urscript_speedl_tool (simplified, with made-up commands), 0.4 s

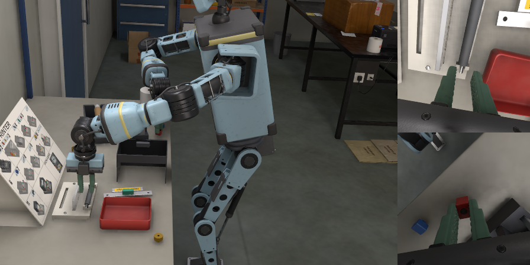R -113 929 1910, 0 100 0, -41 0 -91, 17. L -304 868 1313, 1 100 0, 100 -1 5, 23. Base. Camera 959, 3 44 90, 100 -7 0

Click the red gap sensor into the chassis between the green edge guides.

right: speedl(in_tool([-0.029, 0.010, -0.209, 0.01, 0.00, 0.15]), a=5)
right: rq_move(255)
left: speedl(in_tool([0.000, 0.000, 0.000, 0.00, 0.00, 0.00]), a=5)
left: rq_move(202)
set_base([0.000, 0.000, 0.000])
